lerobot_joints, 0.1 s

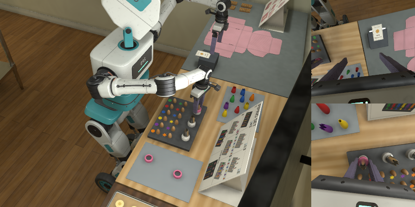R joints 105 -10 -113 72 -67 71 88, 432 103 49, 0 0 -100, -22 -98 0, 39. L joints -11 116 20 97 116 -94 15, 390 459 233, 0 0 -100, 0 100 0, 128. Torso joints 295. Base. Camera 698 -1017 1223, -30 64 -71, 90 44 2
{"right_j1.pos": 104.8, "right_j2.pos": -10.2, "right_j3.pos": -113.3, "right_j4.pos": 72.5, "right_j5.pos": -67.1, "right_j6.pos": 71.1, "right_j7.pos": 88.4, "right_grip.pos": 31, "left_j1.pos": -11.5, "left_j2.pos": 115.8, "left_j3.pos": 19.9, "left_j4.pos": 96.7, "left_j5.pos": 115.9, "left_j6.pos": -93.6, "left_j7.pos": 14.6, "left_grip.pos": 100, "t1.pos": 295.1, "forward.pos": 0.0, "left.pos": 0.0, "turn_left.pos": 0.0}

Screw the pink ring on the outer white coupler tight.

{"right_j1.pos": 106.5, "right_j2.pos": -11.0, "right_j3.pos": -115.6, "right_j4.pos": 72.5, "right_j5.pos": -64.3, "right_j6.pos": 69.3, "right_j7.pos": 113.7, "right_grip.pos": 27, "left_j1.pos": -11.5, "left_j2.pos": 115.8, "left_j3.pos": 19.9, "left_j4.pos": 96.7, "left_j5.pos": 115.9, "left_j6.pos": -93.6, "left_j7.pos": 14.6, "left_grip.pos": 100, "t1.pos": 295.0, "forward.pos": 0.0, "left.pos": 0.0, "turn_left.pos": 0.0}
